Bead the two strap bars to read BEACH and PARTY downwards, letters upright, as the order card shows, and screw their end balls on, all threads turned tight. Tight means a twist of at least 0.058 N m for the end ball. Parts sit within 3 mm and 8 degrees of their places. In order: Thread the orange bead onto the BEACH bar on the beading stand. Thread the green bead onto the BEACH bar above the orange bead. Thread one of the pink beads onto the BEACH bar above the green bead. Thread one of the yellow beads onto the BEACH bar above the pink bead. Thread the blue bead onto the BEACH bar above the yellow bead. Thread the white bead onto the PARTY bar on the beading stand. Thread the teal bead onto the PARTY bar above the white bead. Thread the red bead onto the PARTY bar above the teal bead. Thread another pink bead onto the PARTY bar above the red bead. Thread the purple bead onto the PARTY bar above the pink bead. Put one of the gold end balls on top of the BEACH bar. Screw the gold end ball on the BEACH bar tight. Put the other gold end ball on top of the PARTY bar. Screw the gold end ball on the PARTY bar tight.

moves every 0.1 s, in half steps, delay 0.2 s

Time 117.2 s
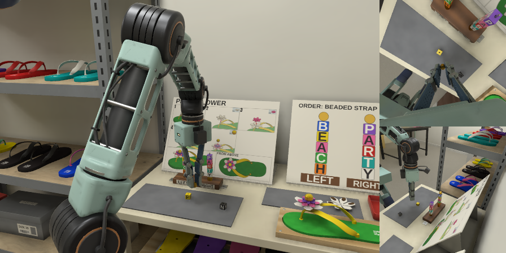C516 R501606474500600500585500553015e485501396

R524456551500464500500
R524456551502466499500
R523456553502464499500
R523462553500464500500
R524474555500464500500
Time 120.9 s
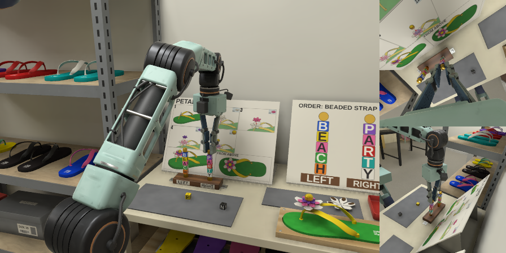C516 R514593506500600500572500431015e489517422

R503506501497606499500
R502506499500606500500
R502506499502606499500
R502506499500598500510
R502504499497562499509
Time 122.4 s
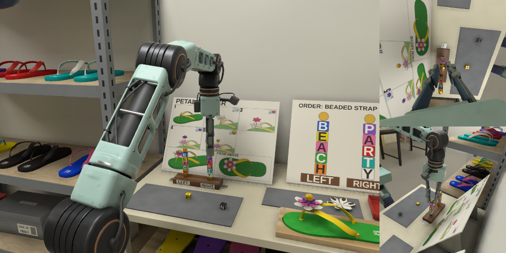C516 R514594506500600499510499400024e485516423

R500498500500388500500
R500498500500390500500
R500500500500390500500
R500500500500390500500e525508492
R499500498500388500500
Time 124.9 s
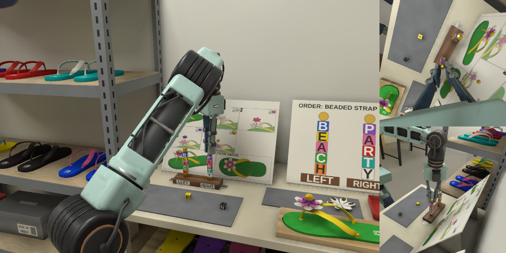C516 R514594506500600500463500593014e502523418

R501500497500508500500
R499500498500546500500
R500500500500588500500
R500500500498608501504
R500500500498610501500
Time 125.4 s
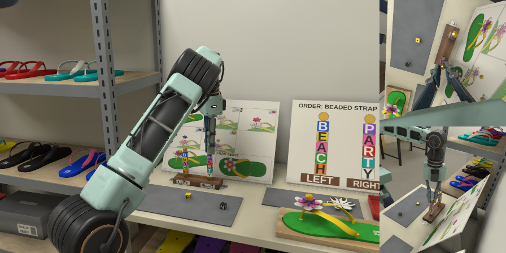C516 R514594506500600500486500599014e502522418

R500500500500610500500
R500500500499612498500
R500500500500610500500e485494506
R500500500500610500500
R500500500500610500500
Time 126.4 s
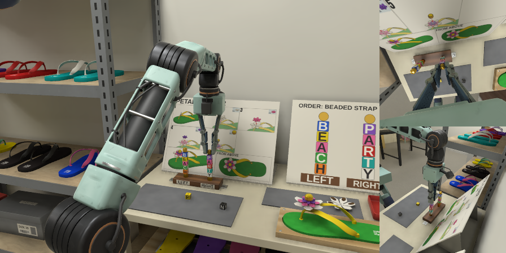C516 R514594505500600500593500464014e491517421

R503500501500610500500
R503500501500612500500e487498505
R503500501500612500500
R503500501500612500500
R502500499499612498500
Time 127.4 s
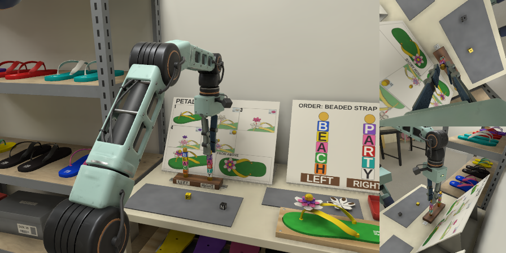C516 R515594505500600500440500420023e482516424

R500500500500454500500
R502500499499412498500
R500500500499392498500
R498500501500388500500
R500500500500388500500e527504491
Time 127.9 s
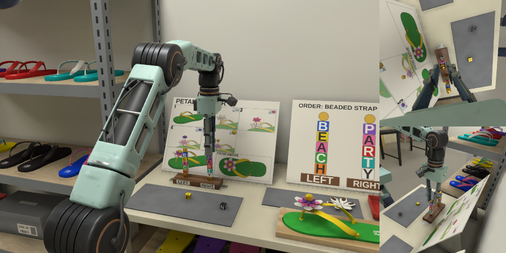C516 R515594505500600500479500402023e483516424

R502502499500388500500
R500502500500390500500
R498500501500390500500
R500498500500388500500
R502500499500388500500
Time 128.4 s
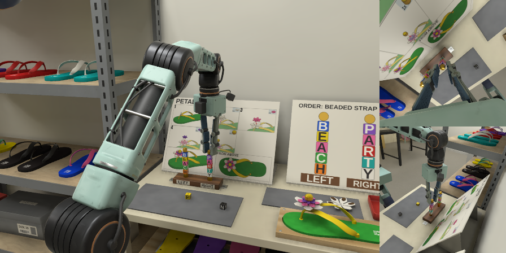C516 R514594506500600500574500433024e489517421

R500500500500388500500
R500500500500390500500
R500500500500390500500
R500500500500388500500
R500500500500388500500e524510494
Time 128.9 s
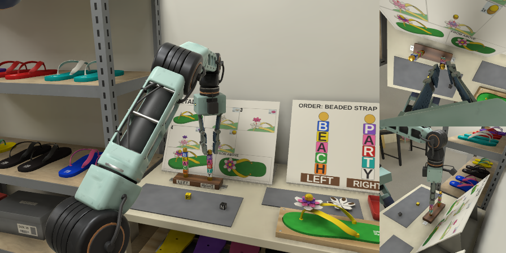C516 R514594506500600500596500530024e493518420

R500500500500390500500
R500502500500390500500
R500500500502390499500
R500500500500390500500
R502500499499398498500
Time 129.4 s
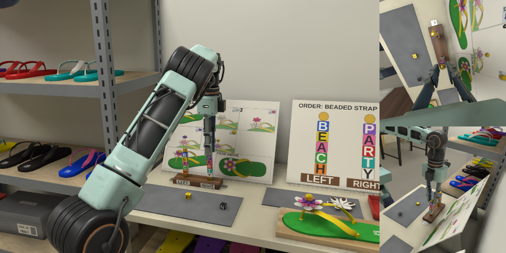C516 R514594506500600500522500598023e499521419

R500500500500434500500
R499500498500476500500
hold
R500500500500500500486
R500500500
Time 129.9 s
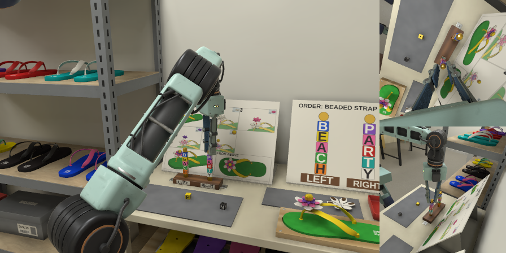C516 R514594505500600499463500593024e502523418

hold
hold
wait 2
R502500499500502500494
hold
hold
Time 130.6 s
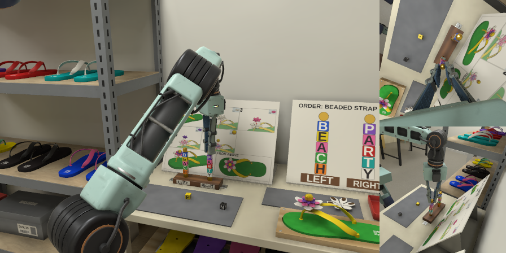C516 R514594506500600500463500593015e502523418

hold
hold
R502500499500546500500e497498499
R502500499500592500500
R500500500500610500500
R500500500499610498500
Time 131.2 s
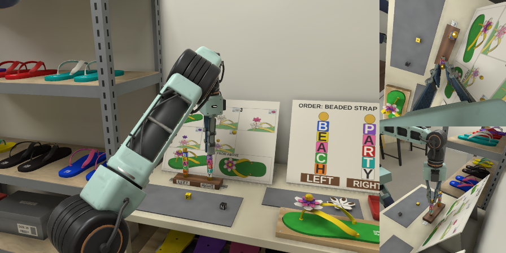C516 R514594506500600500486500599015e502522418

R500500500497612499500
R500500500500612500500
R500500500500612500500
R500500500500612500500e486494503
R501500502500612500500
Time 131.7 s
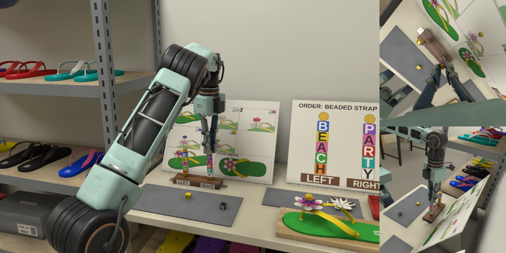C516 R514594505500600500578500563015e496519419

R501500502500612500500
R501500502500610500500
R501500502500610500500
R501500502500612500500
R503500501500612500500
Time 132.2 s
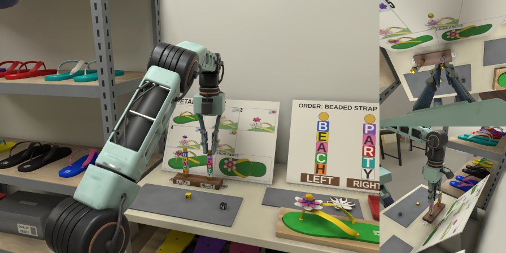C516 R514594505500600499593500464014e491518421

R503500501500612500500
R503502501499612498500
R503502501499610498500
R503502501499612498500e486496503
R502502499500612500500
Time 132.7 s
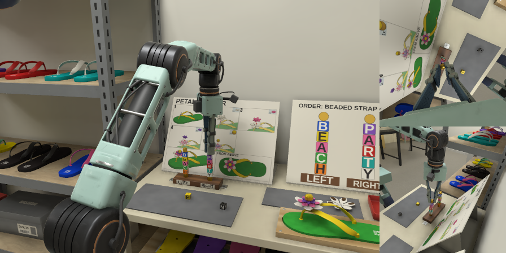C516 R514594506499600500517500401014e486516423

R502502499500604500510
R502502499499566498509
R500500500
R498498501500502500500
R500500500500492500500
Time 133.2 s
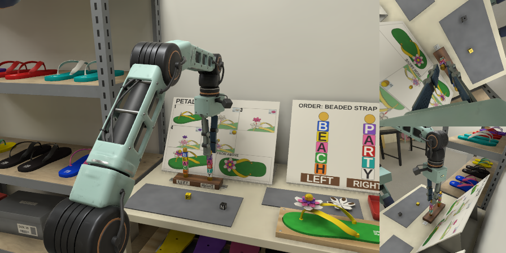C516 R514594506500600500440500420024e482516424

R500500500500454500500
R500500500500412500500
R500500500500392500500
R500500500500390500500
R500500500500388500500
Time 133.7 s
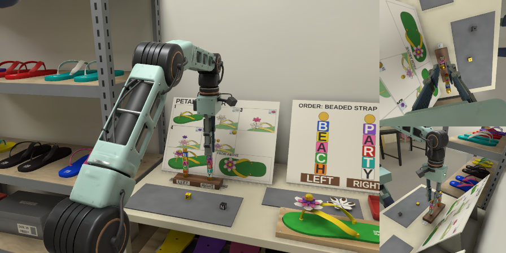C516 R514594506500600500479500402023e483516424

R500500500500388500500
R500502500500390500500e525506492
R500500500500390500500
R502500499500390500500
R500500500500390500500
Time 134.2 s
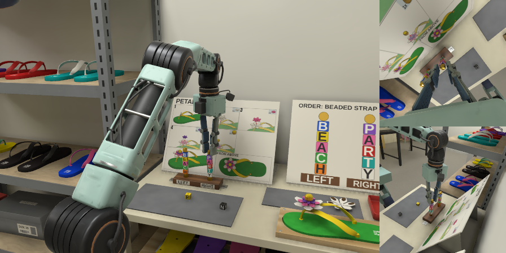C516 R514594506500600500574500433024e488517422

R500500500500388500500
R500500500500388500500
R500500500500388500500
R500500500500390500500
R500500500500390500500
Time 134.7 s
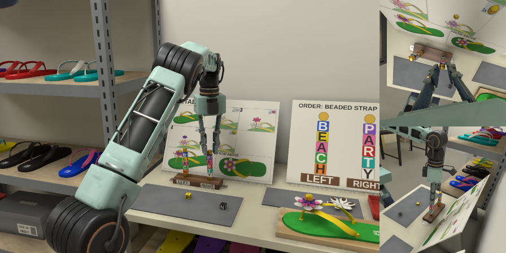C516 R514594506500600500595500530023e493518420

R500500500500390500500e524512494
R500500500500388500500
R502500499500388500500
R500500500500388500500
R500500500500396500500
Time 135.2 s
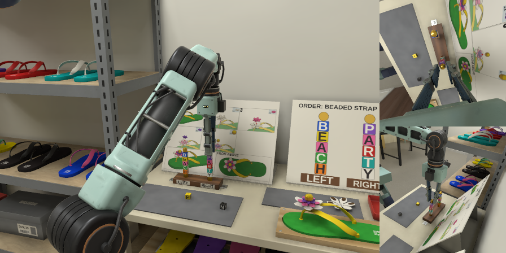C516 R514594506500600500523500597023e499521419

R500500500500436500500
R500500500500476500500
hold
R500500500502502499486
hold
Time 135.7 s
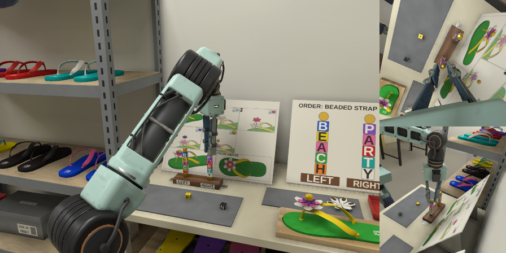C516 R514594506500600499462501593023e502523418

R500500500500500500500
hold
hold
R499500498500500500494
hold
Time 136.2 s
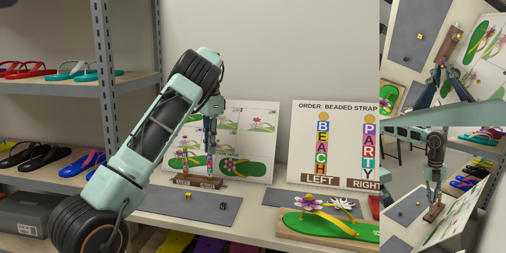C516 R514594506500600500463500593015e502522418

hold
R499500498498546501500
R499500498498594501500e488496504
R499500498500612500500
R500500500500610500500
R500500500500612500504
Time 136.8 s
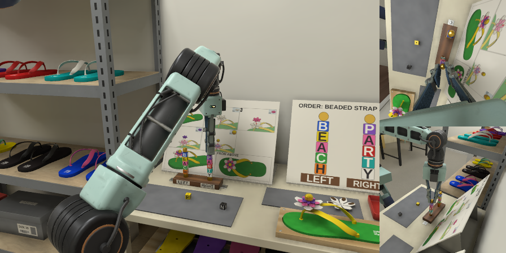C516 R514594506500600500496500600014e501522418

R500500500500612500500
R500500500500612500500
R500500500498612501500
R501500502498610501500
R501500502500610500500
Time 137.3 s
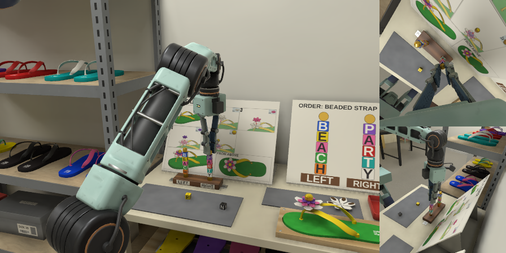C516 R514594505500600500584500554014e495519419

R501500502502610499500e486494503
R501500502500612500500
R501500502500612500500
R501502502500612500500
R503502501499612498500
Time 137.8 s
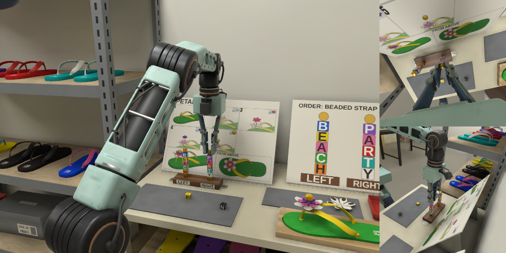C516 R514594505499600500589500455014e490517421

R503502501499612498500
R503502501500610500500
R503502501500610500500
R503502501500612500500
R502502499499606498510
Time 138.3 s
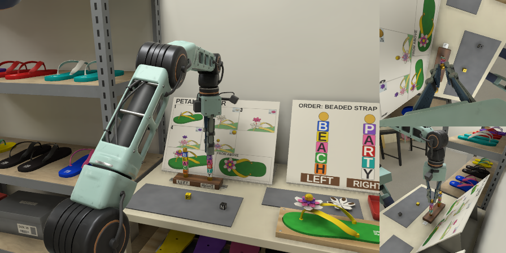C516 R514594506500600500506500400014e485516423

R502502499499564498509
R502502499499522498500
hold
R500498500500492500500
R500500500500454500500e514500493
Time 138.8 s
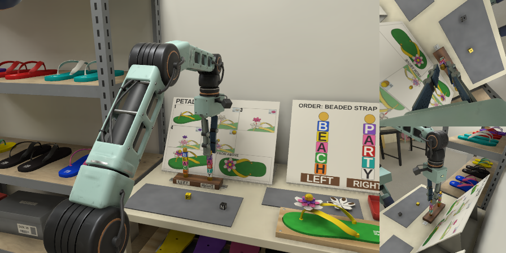C516 R515594505500600500439500420023e481516424

R500500500500412500500
R500500500500392500500
R500500500500388500500
R500500500500390500500
R500500500500388500500
